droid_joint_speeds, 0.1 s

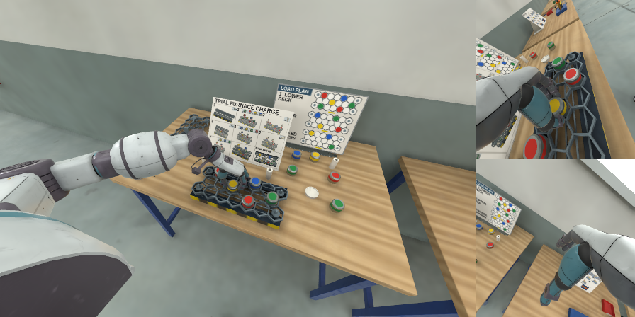R joints 17 107 18 90 105 -76 6, 566 -635 620, 0 0 -100, 100 0 0, 119, tips 21 -14 152, 30 130 154, 6 130 155. L joints 48 61 -53 118 79 -55 -27, 529 194 70, 0 0 -100, -34 94 0, 43, tips 22 -26 153, 34 -89 155, 9 -89 155. Torso joints 545. Base. Head 20 46. Camera 135 28 675, 65 24 -72, 34 -94 0

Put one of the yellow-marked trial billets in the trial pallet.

[0.02, -0.01, 0.00, 0.01, -0.01, -0.01, 0.00, 0.00, 0.000, 0.000, 0.000, 0.000, 0.000, 0.000, 0.000, 0.000, 0.000, 0.00, 0.01, 0.00, 0.01, 0.00, 0.00, 0.00, 0.62, -0.001, 0.012, -0.008, 0.002, -0.014, 0.000, 0.000, -0.014, 0.001, -0.001, 0.000, 0.000, 0.00, 0.00, 0.00]
